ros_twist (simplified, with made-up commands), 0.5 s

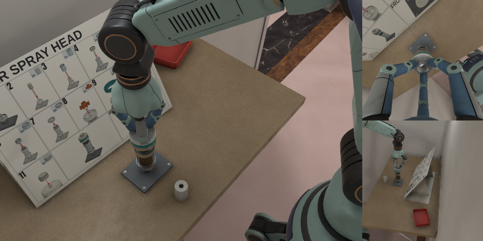R 396 108 168, 0 -1 -100, -99 -13 0, 27, tips 0 -22 147, 21 8 147, -16 12 146. Base. Camera 105 475 790, 29 -54 -79, -88 -48 0

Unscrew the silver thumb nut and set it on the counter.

twist: {linear: {x: 0.000, y: 0.000, z: 0.003}, angular: {x: 0.01, y: -0.01, z: -1.30}}
gripper: {position: 0.029}
thumb: {thumb_x: 0.000, thumb_y: 0.000, thumb_z: 0.000}
index: {index_x: -0.001, index_y: 0.002, index_z: 0.000}
middle: {middle_x: -0.004, middle_y: -0.001, middle_z: 0.000}
cmd_vel: {linear: {x: 0.000, y: 0.000}, angular: {z: 0.000}}
